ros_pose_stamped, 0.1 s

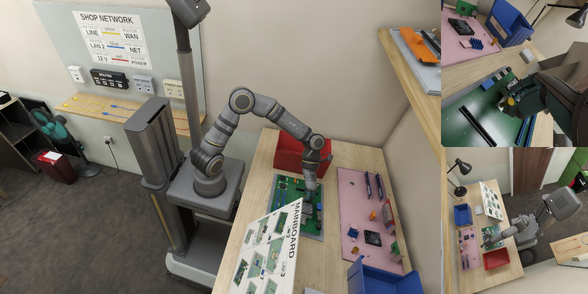R 458 44 73, 0 0 -100, 14 -99 0, 18, tips 12 24 105, 21 54 106, 5 55 106. Base. Camera 313 -545 839, -25 68 -69, 95 32 -3
pose: {position: {x: 0.4583, y: 0.0439, z: 0.0725}, orientation: {x: -0.998, y: -0.068, z: 0.001, w: 0.000}}
gripper: {position: 0.0183}
thumb: {thumb_x: 0.0119, thumb_y: 0.0236, thumb_z: 0.1048}
index: {index_x: 0.0211, index_y: 0.0541, index_z: 0.1056}
middle: {middle_x: 0.0048, middle_y: 0.0549, middle_z: 0.1055}
base: {forward: 0.0000, left: 0.0000, turn_left: 0.000}

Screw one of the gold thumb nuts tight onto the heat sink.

pose: {position: {x: 0.4582, y: 0.0439, z: 0.0724}, orientation: {x: -0.943, y: -0.332, z: 0.001, w: 0.000}}
gripper: {position: 0.0201}
thumb: {thumb_x: 0.0121, thumb_y: 0.0227, thumb_z: 0.1040}
index: {index_x: 0.0211, index_y: 0.0550, index_z: 0.1056}
middle: {middle_x: 0.0048, middle_y: 0.0555, middle_z: 0.1055}
